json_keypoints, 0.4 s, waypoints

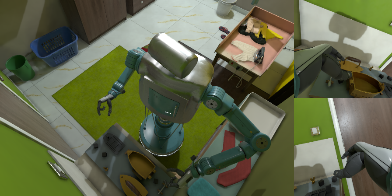R 336 -313 176, 80 51 -31, 59 -63 50, 31, tips 15 14 125, 15 76 126, 6 43 74. L 459 218 196, 19 -85 -49, -98 -20 -3, 28, tips 15 -16 124, 16 -76 125, 6 -43 75. Base. Camera 621 179 1274, -42 -25 -87, -52 86 1
{"right": {"points": [239.2, -373.9, 213.1, 320.7, -297.2, 163.0, 350.7, -329.2, 188.2], "thumb": [15.4, 13.9, 124.6], "index": [15.4, 75.7, 125.6], "middle": [6.0, 43.3, 74.0]}, "left": {"points": [436.9, 320.6, 254.6, 435.9, 213.6, 195.2, 482.9, 223.0, 196.7], "thumb": [15.3, -16.5, 124.3], "index": [15.6, -75.6, 125.2], "middle": [6.1, -43.3, 74.6]}, "base": [0.0, 0.0, 0.000]}

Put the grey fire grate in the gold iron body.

{"right": {"points": [253.7, -353.9, 225.5, 332.7, -291.1, 156.9, 359.9, -308.6, 186.2], "thumb": [15.3, 19.0, 124.6], "index": [15.5, 71.9, 125.6]}, "left": {"points": [451.0, 307.6, 241.4, 452.0, 220.9, 155.8, 492.5, 231.2, 156.1], "thumb": [15.3, -20.4, 124.1], "index": [15.8, -71.1, 125.0], "middle": [6.1, -43.2, 74.2]}, "base": [0.1, 0.1, 0.000]}
